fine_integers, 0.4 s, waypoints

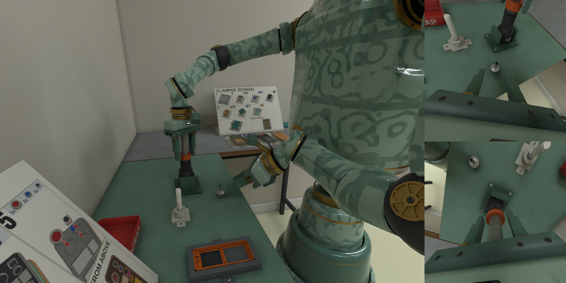R 474 -68 120, 0 0 -100, 70 71 0, 50. L 324 21 60, 69 -35 -64, -46 -89 0, 46. Base. Camera 400 539 374, -2 -94 -33, -100 3 -2
47400,-6780,11959,-11918,-29066,-24,4960,32430,2092,5953,25996,-6321,12257,4597,0,0,0

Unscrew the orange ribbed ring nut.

47365,-6800,12007,-16733,-26572,-12,4959,32427,2086,5954,25996,-6322,12256,4597,-10,-1,-1
